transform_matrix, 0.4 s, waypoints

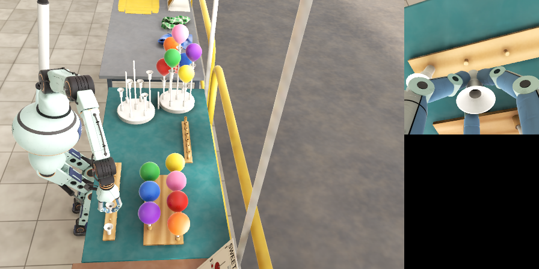R 155 -607 79, 0 -1 -100, 82 57 0, 11, tips 0 -10 145, 14 8 145, -12 8 146. Base. Camera 143 -1703 1435, 26 72 -65, 96 -27 8
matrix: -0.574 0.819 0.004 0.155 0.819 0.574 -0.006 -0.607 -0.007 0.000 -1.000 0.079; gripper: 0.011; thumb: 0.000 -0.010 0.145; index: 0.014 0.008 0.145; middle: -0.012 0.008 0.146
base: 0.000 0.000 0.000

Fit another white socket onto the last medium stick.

matrix: -0.581 0.814 0.000 0.186 0.814 0.581 -0.001 -0.528 -0.001 0.000 -1.000 0.123; gripper: 0.000; thumb: 0.000 -0.001 0.142; index: 0.003 0.003 0.140; middle: -0.001 0.000 0.140
